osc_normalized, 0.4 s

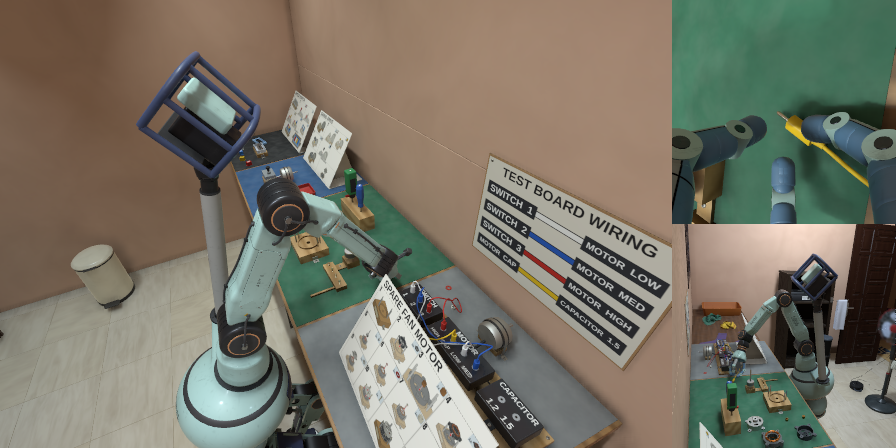R 446 162 46, 30 57 -77, -28 -71 -64, 29, tips 0 -23 147, 20 11 146, -19 11 146. Base. Camera 101 -639 899, 18 78 -59, 95 -29 -9

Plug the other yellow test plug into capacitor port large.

[0.024, 0.019, -0.133, -0.015, 0.003, 0.037, 0.60, 0.000, 0.000, 0.000, 0.000, 0.000, 0.000, 0.000, 0.000, 0.000, 0.000, 0.000, 0.000]
